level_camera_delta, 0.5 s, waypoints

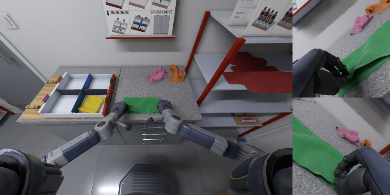R 90 611 378, -3 94 34, -10 -34 94, 5, tips 15 37 125, 23 56 125, 6 57 125, -10 40 66, -22 39 59. L -137 612 375, 10 88 45, -18 47 -87, 0, tips 17 -49 121, 26 -55 124, 5 -51 123, -10 -43 56, -22 -41 51. Base. Head 0 52. Camera 635, 0 79 61, 100 0 0

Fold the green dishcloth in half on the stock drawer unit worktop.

R500500500499500500499t500500500i500500500m500500500r500500500l500500500 L499497491499500501516t497521503i498492501m502487502r500502506l501502507 B499500500
